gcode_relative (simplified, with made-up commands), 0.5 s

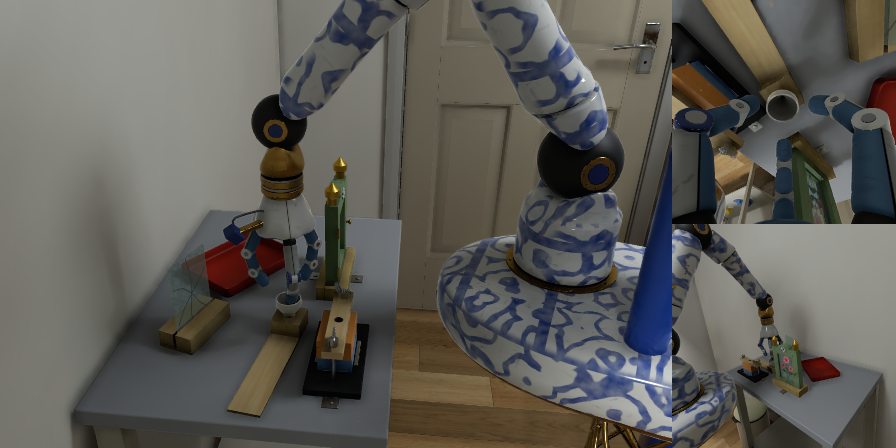R 435 173 90, 0 -1 -100, 64 -77 1, 56, tips 0 -36 147, 31 18 147, -31 18 147. Base. Camera 29 888 608, 37 -81 -46, -91 -41 0

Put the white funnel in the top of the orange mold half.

G91 G1 X-1.7 Y0.9 Z-26.1 A0.4 B-0.3 C0.5 S55.8
